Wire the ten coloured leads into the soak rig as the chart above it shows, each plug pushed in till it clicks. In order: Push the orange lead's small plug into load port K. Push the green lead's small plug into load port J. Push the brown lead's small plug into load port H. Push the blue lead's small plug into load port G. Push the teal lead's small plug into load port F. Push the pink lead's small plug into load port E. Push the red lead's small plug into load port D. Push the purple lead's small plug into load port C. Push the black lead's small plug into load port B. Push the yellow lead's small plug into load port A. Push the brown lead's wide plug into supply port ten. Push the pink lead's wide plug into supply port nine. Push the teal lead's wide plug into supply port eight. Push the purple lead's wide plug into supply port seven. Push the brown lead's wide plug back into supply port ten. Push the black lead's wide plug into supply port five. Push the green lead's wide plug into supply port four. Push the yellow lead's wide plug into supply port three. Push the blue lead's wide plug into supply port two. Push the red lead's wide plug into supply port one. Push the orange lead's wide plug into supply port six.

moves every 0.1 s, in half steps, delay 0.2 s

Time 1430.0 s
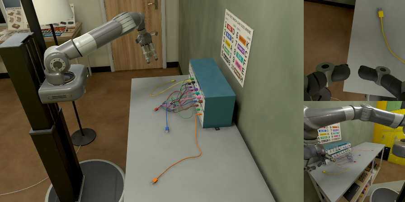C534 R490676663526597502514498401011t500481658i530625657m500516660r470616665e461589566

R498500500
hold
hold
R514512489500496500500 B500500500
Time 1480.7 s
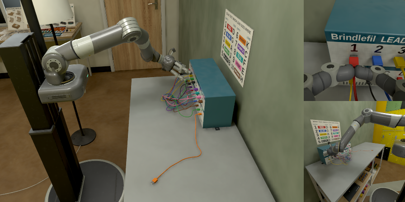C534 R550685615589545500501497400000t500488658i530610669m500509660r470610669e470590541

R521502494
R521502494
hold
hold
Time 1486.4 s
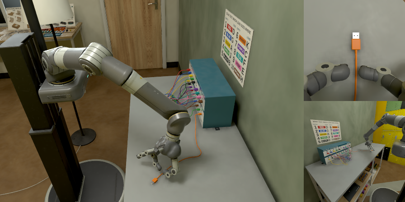C534 R502717428472593478430496571013t500481658i530625657m500517660r470625657e445591458

R500500500
hold
R491506496500498500500t500501499m500499499
R475518488500494500500t500505498i500496504m500493497r500496504
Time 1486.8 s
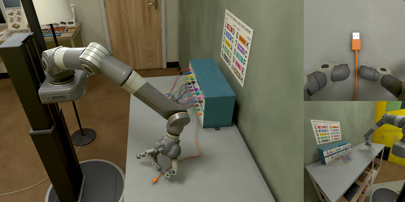C534 R501717428472593478430496571013t500481658i530625657m500517660r470625657e445591458

R471524485500494500500t500502499i500500501m500498499r500500501
R482522489500496500500t500505498i500495504m500493497r500495504
R493518495t500501500i500501499m500500501r500501499
R498514498t500504499i500499501m500494498r500499501
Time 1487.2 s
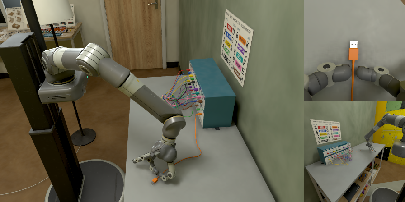C534 R497721426473593477427496569006t500483657i530623658m500513658r470624658e443591456

R500510498t500499502i500503497m500503503r500504496
Ri500505496r500504496
hold
R498504502
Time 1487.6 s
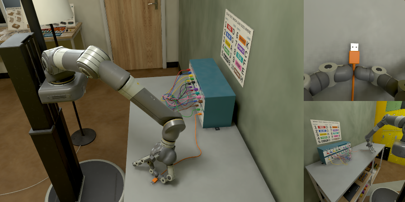C534 R497723425472593477427495568002t500485657i530620662m500511659r470623659e443593456

Rt500504501m500495500
Rm500495500r500502498
Rt500504501m500495500
Rt500504500m500496500
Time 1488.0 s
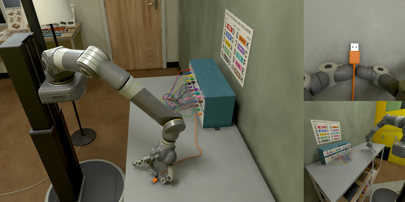C534 R497723425472593477427495568001t500486658i530622659m500511660r470623659e443593456

R498502502t500502498i500501499m500494496r500501499
R498496502t500508495i500498502m500485491r500498502
R498486502t500513491i500494505m500477484r500494505
R500476500t500515490i500492507m500476483r500492507
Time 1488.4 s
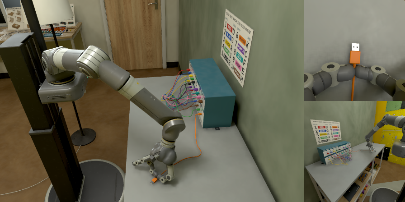C534 R497723425472593477427495568000t500489658i530622659m500509661r470622659e443593456

R500478500t500512493i500491507m500480487r500491507
Rt500509495i500491506m500485491r500491506
R500498500t500507495m500487492r500493505
Rr500497502
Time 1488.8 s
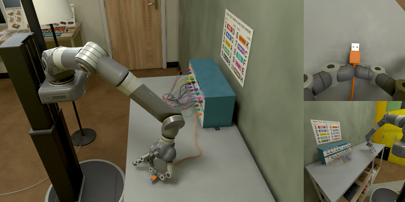C534 R496719425473593476427496568000t500489658i530613667m500509661r470612667e442590456

Ri500495503
R501488504499496496500i500494503
R501466508496490491500
R501448516495482485500i500496502e464432501
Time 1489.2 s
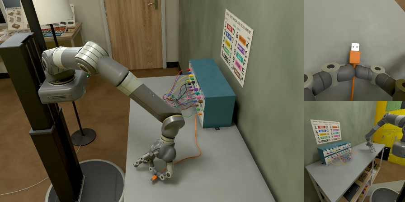C534 R496719425473593476427496568000t500489658i530606671m500509661r470606672e442589456

R501442530496476478500i500495502
R503446540498474476500t500508495m500486491
R507454548498474478500t500510494i500496502m500484490
R508460553498474478500t500511493i500497501m500481488
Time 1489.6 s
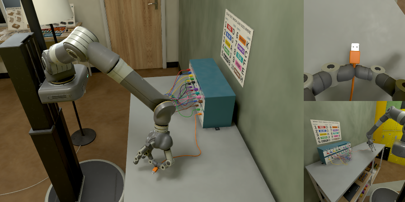C534 R497707430490595470418509556000t500489658i530599675m500509661r470605672e435575457

R508466553500472476500t500513492m500479486
R508468555502472475500t500514491m500477484e460454513
R508472557504472477500t500516490m500475482
R511474559504472479500
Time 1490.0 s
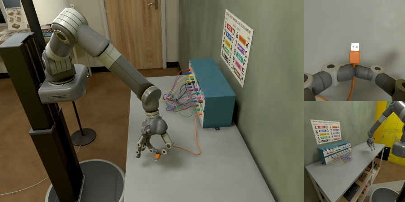C534 R500699442514594469411525537000t500489658i530595676m500509661r470605672e426560462

R511474559504472479500
R511476563504470479500t500516489m500474481e468478502
R509476563505468481500e463490488
R511476563505468483500e464498480
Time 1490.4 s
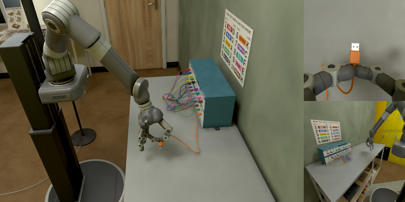C534 R503693455535591477410540518000t500489659i530595676m500509662r470605672e419552465

R514476565503468485500e465504476
R514478569504466487500
R515478570504464487500
R517476570502464489500
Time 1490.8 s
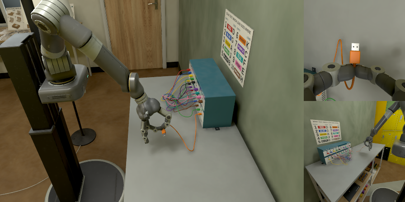C534 R506687471550586490413550497000t500489659i530595676m500509662r470605672e412551462

R517478572503464491500
R520478578501464494500
R518480578499464494500
R519480580497464496500
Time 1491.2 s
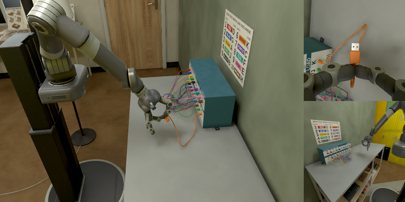C534 R509682487557582506421556475000t500489659i530595676m500509662r470605672e409551461

R519478582495464497500t500514490m500476483
R522480586491466497500t500511492i500498501m500480487r500502499
R522480587489466498500t500508495i500497502m500486491r500501499
R519482584487468498500i500498501r500501499
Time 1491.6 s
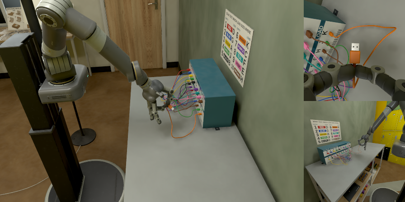C534 R514678506555581518433557452000t500489659i530595676m500509662r470605672e414547468

R518486576486474499500r500501499
R517488570484478499500i500501499r500498501
R514490567483480497500
R513492563481482497500t500509494i500502499m500485490r500496502e520484576
